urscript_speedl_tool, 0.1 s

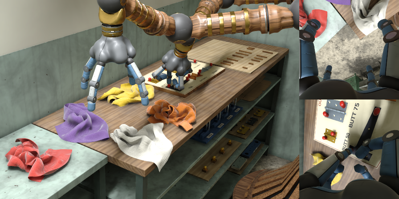R 108 697 1682, -20 89 40, 39 45 -80, 13, tips 0 2 178, 34 0 132, 0 34 132, -34 0 132. L -98 488 1080, 0 100 0, 49 0 87, 195, tips 0 110 179, 110 0 179, 0 -110 179, -110 0 179. Base. Camera 746, 1 43 90, 100 -2 0

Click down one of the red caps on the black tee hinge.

speedl(in_tool([-0.004, -0.013, -0.044, 0.00, 0.00, 0.00]), a=5) # right
rq_move(235) # right
set_thumb([0.000, 0.000, 0.000]) # right
set_index([0.000, 0.000, 0.000]) # right
set_middle([0.000, 0.000, 0.000]) # right
set_ring([0.000, 0.000, 0.000]) # right
speedl(in_tool([0.000, 0.000, 0.000, 0.00, 0.00, 0.00]), a=5) # left
rq_move(0) # left
set_thumb([0.000, 0.000, 0.000]) # left
set_index([0.000, 0.000, 0.000]) # left
set_middle([0.000, 0.000, 0.000]) # left
set_ring([0.000, 0.000, 0.000]) # left
set_base([0.000, 0.000, 0.00])
